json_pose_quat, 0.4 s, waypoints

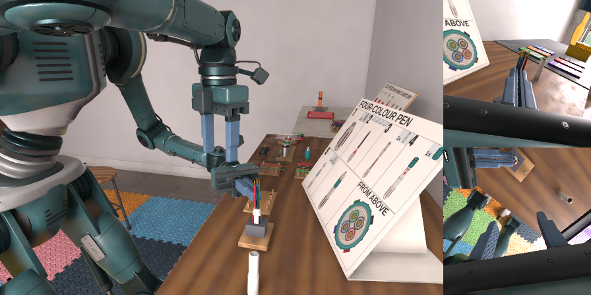R 401 22 210, 1 0 -100, 81 -59 0, 60. L 454 94 95, 63 -77 -4, -77 -63 0, 2. Base. Camera 569 -506 377, -29 92 -28, 96 30 -1
{"right": {"position": [0.401, 0.022, 0.210], "rotation": [0.000, -0.890, -0.455, -0.004], "gripper": 0.060}, "left": {"position": [0.454, 0.094, 0.095], "rotation": [0.295, 0.652, -0.309, 0.627], "gripper": 0.002}, "base": [0.000, 0.000, 0.000]}

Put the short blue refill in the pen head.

{"right": {"position": [0.420, -0.002, 0.206], "rotation": [0.000, -0.905, -0.425, -0.004], "gripper": 0.048}, "left": {"position": [0.454, 0.095, 0.095], "gripper": 0.017}}
